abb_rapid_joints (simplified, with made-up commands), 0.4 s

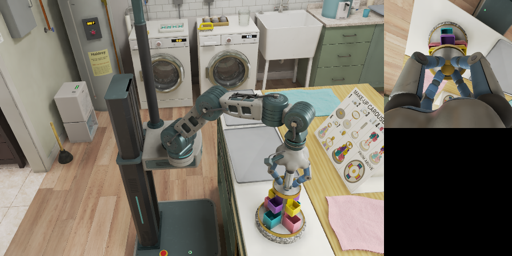R joints 83 -47 32 57 0 91 -108, 443 -436 218, 0 0 -100, 32 95 0, 25, tips 0 -22 157, 21 0 157, 0 22 157, -23 0 156. Torso joints 583. Base. Camera 147 -1126 961, -1 81 -59, 100 -3 -5
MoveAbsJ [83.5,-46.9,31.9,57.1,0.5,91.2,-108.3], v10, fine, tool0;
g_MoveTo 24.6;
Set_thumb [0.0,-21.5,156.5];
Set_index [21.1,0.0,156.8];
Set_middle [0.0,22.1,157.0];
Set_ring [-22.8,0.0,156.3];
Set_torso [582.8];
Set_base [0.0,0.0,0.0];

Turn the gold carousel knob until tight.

MoveAbsJ [77.1,-42.2,29.6,60.8,20.6,89.6,-77.4], v80, fine, tool0;
g_MoveTo 9.7;
Set_thumb [0.0,-13.8,152.9];
Set_index [9.2,0.0,151.0];
Set_middle [0.0,8.2,150.4];
Set_ring [-12.1,0.0,151.5];
